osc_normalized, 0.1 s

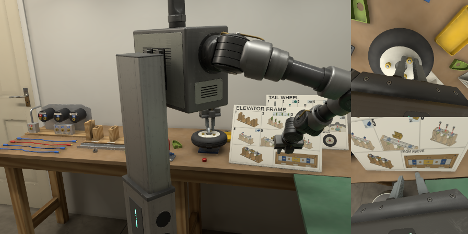R 485 -150 916, 45 54 -71, 77 -64 0, 30. L 456 319 912, 0 0 -100, 95 -33 0, 20. Base. Camera -588 -946 1444, 52 81 -27, 83 -55 -5

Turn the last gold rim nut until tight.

[0.000, 0.000, 0.000, 0.000, 0.000, 0.000, 0.45, 0.000, 0.002, -0.002, 0.000, 0.000, 0.344, 0.63, 0.000, 0.000, 0.000]
